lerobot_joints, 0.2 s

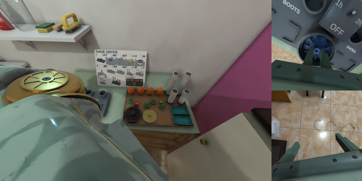R joints -21 -4 50 31 120 21 117, -203 -389 499, -41 -35 -84, -84 49 21, 110. L joints 80 135 -121 106 105 -54 48, 15 612 871, -1 -1 -100, 91 -41 0, 19. Torso joints 358. Base. Head 50 49. Camera 109 60 1391, 43 50 -75, 76 -65 0
{"right_j1.pos": -20.6, "right_j2.pos": -4.1, "right_j3.pos": 50.4, "right_j4.pos": 30.6, "right_j5.pos": 119.8, "right_j6.pos": 21.2, "right_j7.pos": 116.9, "right_grip.pos": 100, "left_j1.pos": 79.6, "left_j2.pos": 135.2, "left_j3.pos": -121.3, "left_j4.pos": 106.4, "left_j5.pos": 105.0, "left_j6.pos": -54.2, "left_j7.pos": 47.9, "left_grip.pos": 18, "t1.pos": 357.5, "forward.pos": 0.0, "left.pos": 0.0, "turn_left.pos": 0.0, "pan.pos": 49.7, "tilt.pos": 48.7}

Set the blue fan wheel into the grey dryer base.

{"right_j1.pos": -20.8, "right_j2.pos": -4.2, "right_j3.pos": 50.4, "right_j4.pos": 31.0, "right_j5.pos": 120.2, "right_j6.pos": 21.3, "right_j7.pos": 116.5, "right_grip.pos": 100, "left_j1.pos": 80.4, "left_j2.pos": 134.8, "left_j3.pos": -122.2, "left_j4.pos": 106.0, "left_j5.pos": 104.3, "left_j6.pos": -53.8, "left_j7.pos": 48.1, "left_grip.pos": 0, "t1.pos": 357.1, "forward.pos": 0.1, "left.pos": 0.0, "turn_left.pos": 0.0, "pan.pos": 49.7, "tilt.pos": 48.8}
